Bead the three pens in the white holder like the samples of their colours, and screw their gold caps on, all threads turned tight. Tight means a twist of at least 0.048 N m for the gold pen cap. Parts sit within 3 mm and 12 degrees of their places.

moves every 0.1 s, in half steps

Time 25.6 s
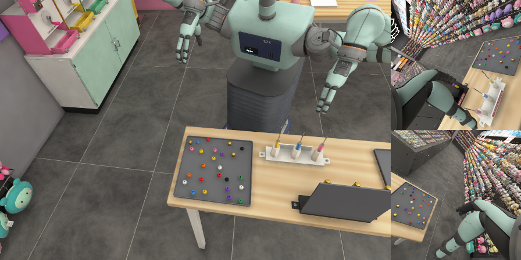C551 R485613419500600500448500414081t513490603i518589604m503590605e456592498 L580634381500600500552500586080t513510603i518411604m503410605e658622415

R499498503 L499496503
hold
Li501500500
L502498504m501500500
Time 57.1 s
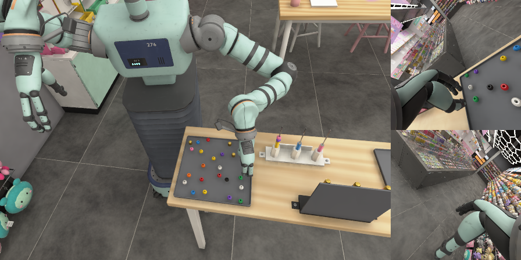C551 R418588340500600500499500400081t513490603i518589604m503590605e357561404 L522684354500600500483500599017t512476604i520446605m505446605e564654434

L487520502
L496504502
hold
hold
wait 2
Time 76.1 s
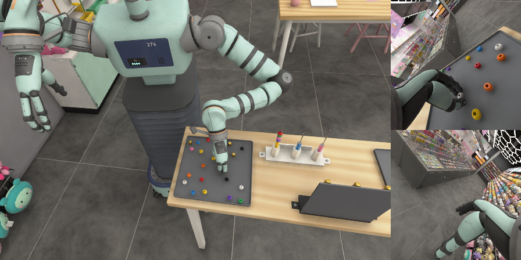C551 R418588340500600500499500400081t513490603i518589604m503590605e357561404 L503697365500600500474500597012t512473604i520449606m506448605e561656428

Lt500496500i500506500m500505500
Lt500501500i500502499m500505500
Lt500499500i500503499m500501500
hold
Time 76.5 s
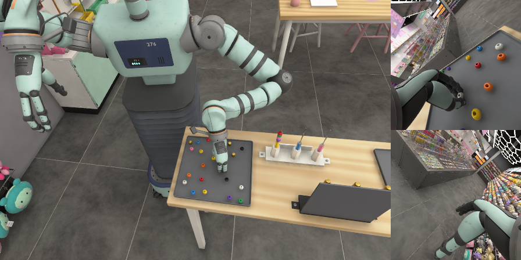C551 R418588340500600500499500400081t513490603i518589604m503590605e357561404 L503697365500600499474501596010t512473605i520451606m506451606e561657428

hold
L499494503
L498486501
L504470498
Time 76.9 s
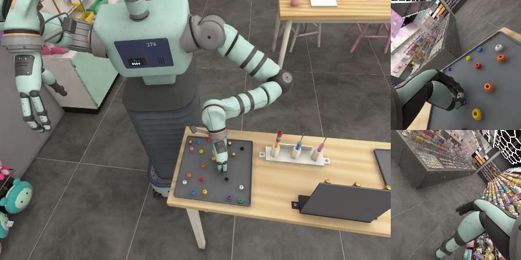C551 R418588340500600500499500400081t513490603i518589604m503590605e357561404 L503695365500600500474500597010t512473605i520451606m506450606e561656427

L513454494
L531436485500502500500t501498499
L548424480500504500500
L560422478500504500500
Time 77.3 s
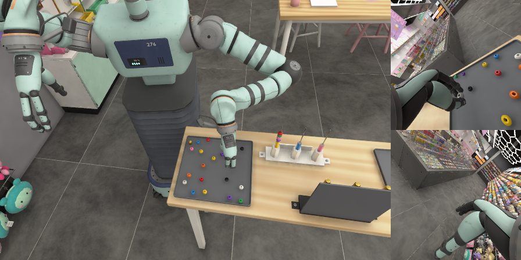C551 R418588340500600500499500400081t513490603i518589604m503590605e357561404 L511681361500600500476500597010t512473605i520451606m506450606e566646427

L568424479500504500500
L574426487500504500500
L576426497499504498500
L575428509499504498500e524420555
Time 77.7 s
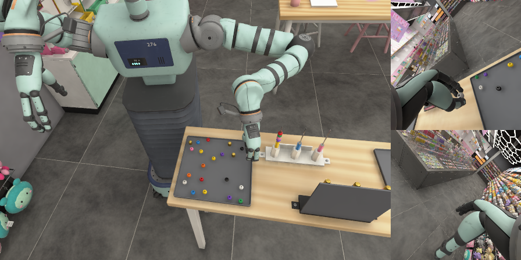C551 R418588340500600500499500400081t513490603i518589604m503590605e357561404 L528666358500600500479500598010t512473604i520451606m506450606e573628435

L576428520500504500500e519422568
Re503502496 L571432533500506500500e511448574
L565436544499506498500e508504574
L565448558e503546567
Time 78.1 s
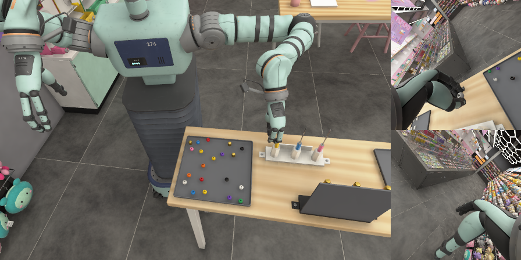C551 R418588340500600500499500400081t513490603i518589604m503590605e356561404 L543652366499600499483501599010t512473604i520451606m506450606e576619451

L561458564500502500500
L547476557
L531486543
L514494524501498497500
